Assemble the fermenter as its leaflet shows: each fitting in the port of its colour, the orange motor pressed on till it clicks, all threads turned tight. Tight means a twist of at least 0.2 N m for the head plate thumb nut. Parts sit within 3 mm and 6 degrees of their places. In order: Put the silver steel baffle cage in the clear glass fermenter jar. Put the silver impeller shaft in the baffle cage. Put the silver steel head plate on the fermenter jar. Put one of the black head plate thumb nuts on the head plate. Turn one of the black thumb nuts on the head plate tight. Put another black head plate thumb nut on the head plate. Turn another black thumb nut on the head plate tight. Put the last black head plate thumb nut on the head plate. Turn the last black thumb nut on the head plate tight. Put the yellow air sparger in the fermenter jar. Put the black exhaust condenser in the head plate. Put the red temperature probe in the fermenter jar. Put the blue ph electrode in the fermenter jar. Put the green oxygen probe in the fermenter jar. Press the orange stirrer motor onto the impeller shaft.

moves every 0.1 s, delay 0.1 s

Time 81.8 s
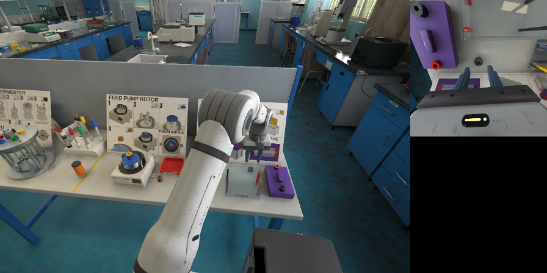C537 R555656403501600499400501503040e512553334 E420537

R500508500
R500503500
hold
hold
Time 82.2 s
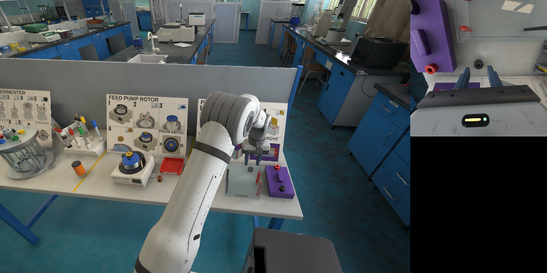C537 R555660403501600499400501503040e513554335 E420537

R500500500
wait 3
R500506500
R500513500500500500497
R500518500
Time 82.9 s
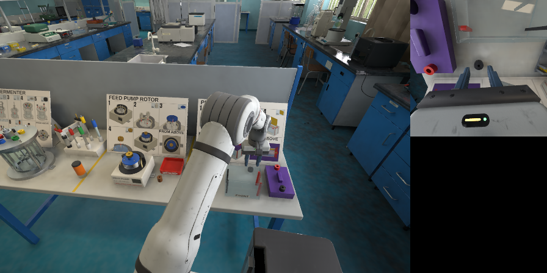C537 R555663403501600499400501503040e513555335 E420537

R500517501
R500514500
R500511500
R500507500
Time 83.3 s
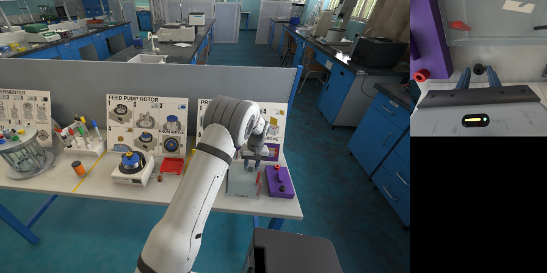C537 R555669403501600499400501503037e514558337 E420537

R500504500
R500502500
hold
hold
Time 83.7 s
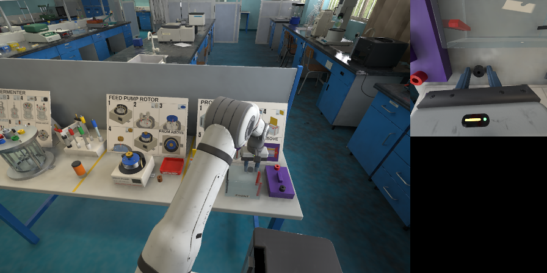C537 R555670403501600499400501503037e514558338 E420537

hold
R500500500500500500477
hold
hold
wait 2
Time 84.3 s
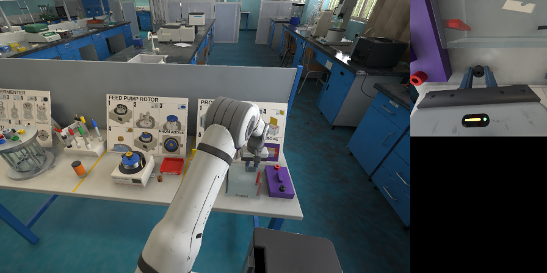C537 R555670403501600499400501503025e514558338 E420537

hold
R500495500
R500487500
R499474500
R499461500
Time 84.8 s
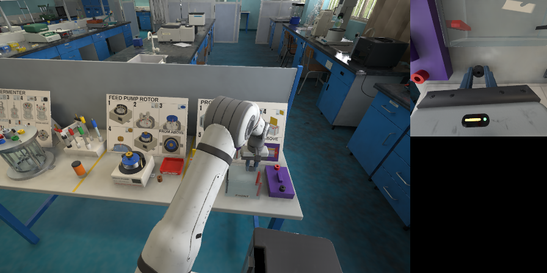C537 R555667403501600499400501503025e513556336 E420537

R500452500
R500447500
R500447500500500500500
R499448500
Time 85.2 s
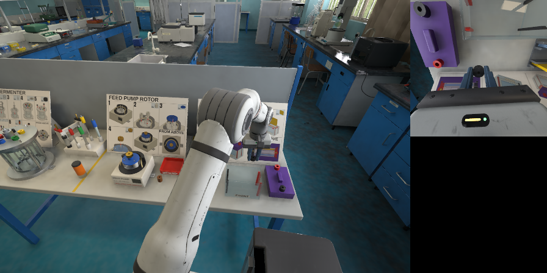C537 R555646403501600499400501503025e510548330 E420537

R496454498
R490463495
R479473490500501500500
R467482484500503500500
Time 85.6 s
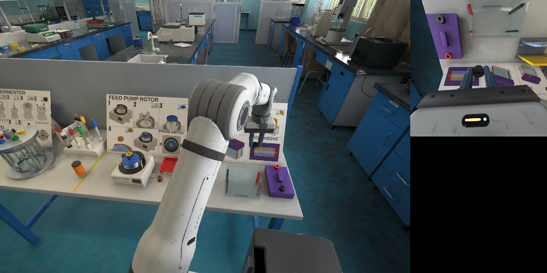C537 R552629402501600500400502503025e505541324 E420537

R458487479500503500500
R454489477499503501500
R452489477499503501500
R452489477500504501500
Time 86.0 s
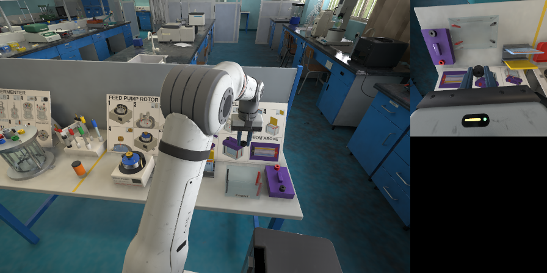C537 R535623393502600499400502507025e494531313 E420537

R452489476500504500500
R452488476499504500500
R453489477499503501500
R454489477500503501500
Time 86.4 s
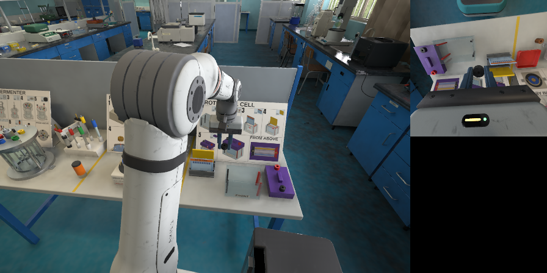C537 R515618384502600499401502513025e484524300 E420537

R458490479500503501500
R463491482499503501500
R471494487499502501500
R479495490
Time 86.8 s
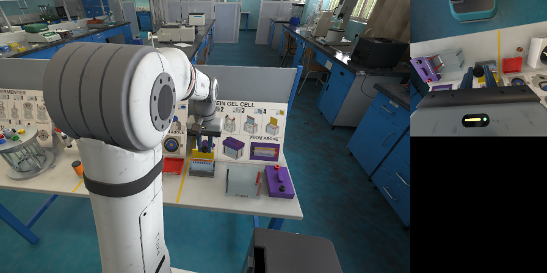C537 R498614375502600499401502517025e478521290 E420537

R486496493500501500500
R492498496
R495499498
hold
